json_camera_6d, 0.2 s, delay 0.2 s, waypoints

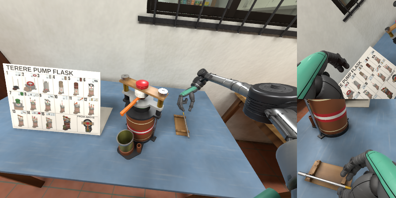R 222 59 580, 2 100 2, -99 2 14, 20, tips 15 29 125, 23 64 125, 6 64 125, -10 40 66, -21 39 60. L -427 -75 71, 3 49 87, -45 79 -42, 72, tips 15 -3 125, 24 -90 125, 6 -90 125, -10 -41 66, -22 -39 60. Base. Head -19 27. Camera 469, 8 -76 -64
{"right": {"position": [0.222, 0.059, 0.580], "rotation": [-0.141, 0.018, -0.990, -0.990, 0.016, 0.142], "gripper": 0.020, "thumb": [0.015, 0.029, 0.125], "index": [0.023, 0.064, 0.125], "middle": [0.006, 0.064, 0.125], "ring": [-0.010, 0.040, 0.066], "little": [-0.021, 0.039, 0.060]}, "left": {"position": [-0.427, -0.075, 0.071], "rotation": [0.892, 0.379, -0.247, -0.451, 0.787, -0.421], "gripper": 0.072, "thumb": [0.015, -0.003, 0.125], "index": [0.024, -0.090, 0.125], "middle": [0.006, -0.090, 0.125], "ring": [-0.010, -0.041, 0.066], "little": [-0.022, -0.039, 0.060]}, "base": [0.000, 0.000, 0.000], "head": [-0.327, 0.474]}

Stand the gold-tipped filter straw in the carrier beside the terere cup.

{"right": {"position": [0.222, 0.058, 0.580], "rotation": [-0.142, 0.019, -0.990, -0.990, 0.015, 0.142], "gripper": 0.019, "thumb": [0.015, 0.030, 0.125], "index": [0.024, 0.065, 0.126], "middle": [0.006, 0.064, 0.125], "ring": [-0.010, 0.040, 0.066], "little": [-0.020, 0.039, 0.060]}, "left": {"position": [-0.452, -0.093, 0.054], "rotation": [0.950, 0.252, -0.186, -0.311, 0.826, -0.470], "gripper": 0.072, "thumb": [0.015, -0.002, 0.124], "index": [0.024, -0.089, 0.125], "middle": [0.006, -0.090, 0.125], "ring": [-0.010, -0.041, 0.066], "little": [-0.021, -0.039, 0.060]}, "base": [0.000, 0.000, 0.000], "head": [-0.320, 0.477]}
